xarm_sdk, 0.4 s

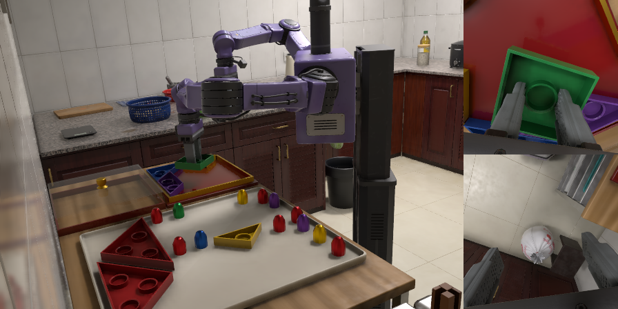R 400 -245 200, 0 0 -100, 36 93 0, 94. L 451 150 82, -1 1 -100, 14 99 0, 37. Base. Camera 94 1388 502, 18 -93 -31, -98 -16 -8
right.set_servo_cartesian([400.2, -245.2, 200.2, 180.0, 0.1, 158.7])
right.set_gripper_position(850)
left.set_servo_cartesian([450.6, 149.8, 82.0, 179.8, -0.5, 172.0])
left.set_gripper_position(338)
base.move(0.0, 0.0, 0.0)

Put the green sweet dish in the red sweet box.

right.set_servo_cartesian([400.2, -245.3, 200.0, 179.9, 0.0, 158.7])
left.set_servo_cartesian([487.4, 84.3, 64.3, 179.8, 0.0, 177.3])
left.set_gripper_position(262)
base.move(-0.1, 0.0, 0.0)
